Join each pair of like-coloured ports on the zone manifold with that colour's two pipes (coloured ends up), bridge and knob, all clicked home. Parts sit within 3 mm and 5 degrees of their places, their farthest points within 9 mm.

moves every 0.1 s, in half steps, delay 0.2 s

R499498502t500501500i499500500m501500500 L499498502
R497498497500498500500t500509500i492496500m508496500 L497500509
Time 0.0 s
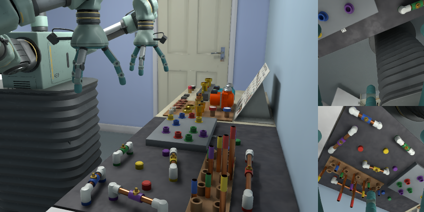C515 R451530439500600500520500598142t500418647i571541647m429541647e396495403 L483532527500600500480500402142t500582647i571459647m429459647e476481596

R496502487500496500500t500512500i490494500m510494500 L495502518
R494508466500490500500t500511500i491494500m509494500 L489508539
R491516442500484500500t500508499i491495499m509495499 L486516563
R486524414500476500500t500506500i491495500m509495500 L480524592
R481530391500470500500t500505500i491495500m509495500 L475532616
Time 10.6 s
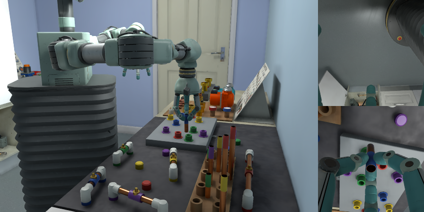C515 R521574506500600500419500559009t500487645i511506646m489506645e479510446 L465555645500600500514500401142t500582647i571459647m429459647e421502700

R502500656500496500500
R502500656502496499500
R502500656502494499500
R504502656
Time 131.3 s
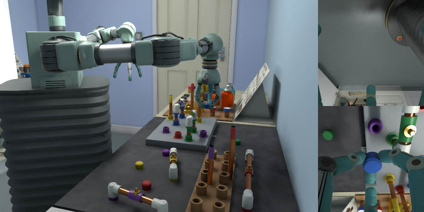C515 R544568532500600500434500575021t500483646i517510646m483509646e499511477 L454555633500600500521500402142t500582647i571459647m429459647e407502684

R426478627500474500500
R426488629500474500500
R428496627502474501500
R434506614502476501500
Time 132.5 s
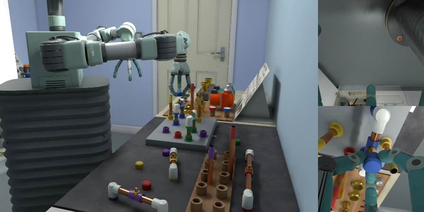C515 R520567576500600501415500552021t500483646i517510646m483509646e499510508 L454555633500600500521500402142t500582647i571459647m429459647e407501684

hold
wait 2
R500496494
hold
hold
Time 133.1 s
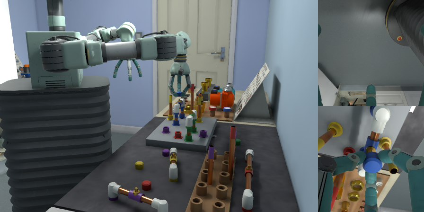C515 R520567577500600500415500552021t500483646i517510646m483509646e498510509 L454555633500600500521500402142t500582647i571459647m429459647e407502684

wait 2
R499508498
R499516498
R499522498
R499520496m521489488
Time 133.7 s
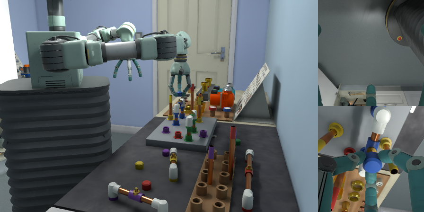C515 R520567576500600500415500552021t500483646i517510646m483509646e499510509 L454555633500600500521500402142t500582647i571459647m429459647e407502684

R499514496
R499512496
hold
hold
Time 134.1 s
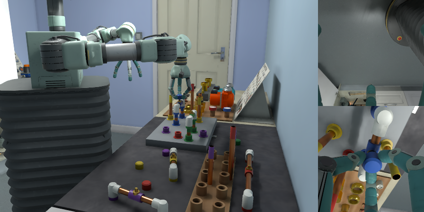C515 R520571576500600500415500552021t500483646i517510646m484510646e499512509 L454555633500600500521500402142t500582647i571459647m429459647e407502684

hold
hold
hold
R497508497t500524485i470482477m530483477
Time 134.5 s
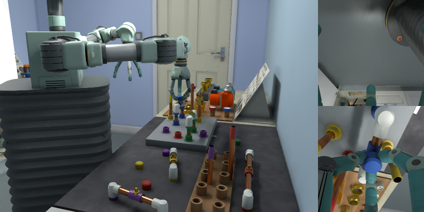C515 R520572576500600500415500552021t500483646i517510646m484510646e499513509 L454555633500600500521500402142t500582647i571459647m429459647e407502684

R497516497t500531479i463478467m537479467
R498526499t500531478i462478466m538478466
R498526499t500531479
R497530497m537478467
R497534497i462478468m537478468
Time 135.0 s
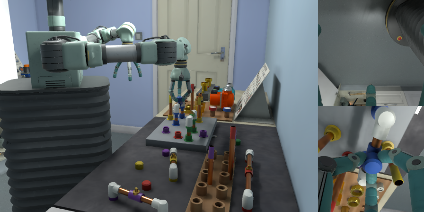C515 R520573576500600501415500552020t500484645i517510645m484510645e499514509 L454555633500600500521500402142t500582647i571459647m429459647e407502684

R498536499
R497532497
R497522497
R497512497
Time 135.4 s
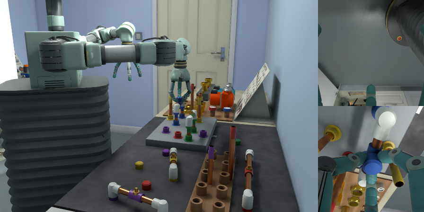C515 R520574576501600501415500552019t500485645i517510644m485510644e499515509 L454554632500600500521500402142t500582647i571459647m429459647e407502684

R497500497
R497492497
R497490497
hold
hold
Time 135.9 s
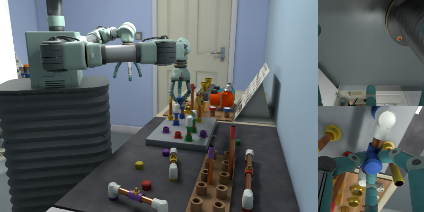C515 R520574576500600500415500552020t500485645i517510645m485510644e499514509 L454555633500600500521500402142t500582647i571459647m429459647e408502684

hold
Rt500517491i478487487m522487487
R497494497t500501500i499500500m501500500
Rt500499500i501501500m499501500
R497494497t500498500i502501500m498501500
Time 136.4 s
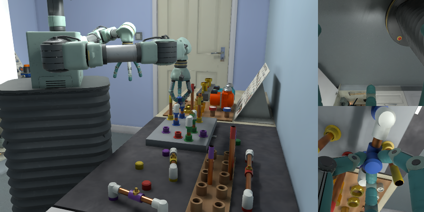C515 R520573576500600500415500552020t500484645i517510645m484510645e499514509 L454555633500600500521500402142t500582647i571459647m429459647e407502684

R497482497t500497499i502501499m498501499
R496464493t500502499i499499499m502499499
R493444469500496500500t500492500i506503500m495503500
R490436438500492500500t500491501i505503501m493504501e507470441
